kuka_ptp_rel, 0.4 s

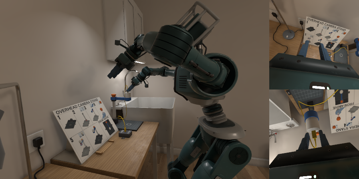R joints 105 71 -98 132 -127 78 -104, 478 -288 1044, 71 -13 -69, 18 98 0, 33. L joints 112 50 -82 123 -108 82 65, 484 153 1169, 74 -12 -67, -15 -99 0, 36. Torso joints 374. Base. Camera 297 817 1169, 12 -99 -11, -99 -12 -5

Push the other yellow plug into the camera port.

R: PTP_REL {A1 2.22, A2 1.06, A3 1.79, A4 2.33, A5 3.15, A6 2.66, A7 -0.45}
L: PTP_REL {A1 0.03, A2 0.04, A3 0.02, A4 0.06, A5 0.02, A6 0.02, A7 0.02}
